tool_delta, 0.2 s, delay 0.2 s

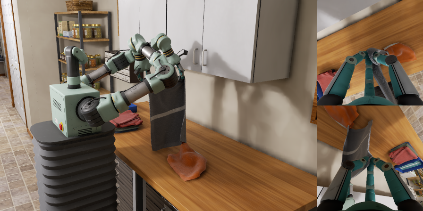R -61 334 1610, 20 93 32, -67 -11 74, 0, tips 0 -10 148, 3 3 149, -7 5 148. L 134 323 1743, 47 87 15, 58 -17 -80, 0, tips 0 9 148, 7 -4 149, -3 -6 147. Base. Camera 765, 0 28 96, 100 -1 0

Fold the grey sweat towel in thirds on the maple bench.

R503496499500500500532t500525484i470481473m529483476 L501501500499501501531t500474484i469518475m526519477 B500500500
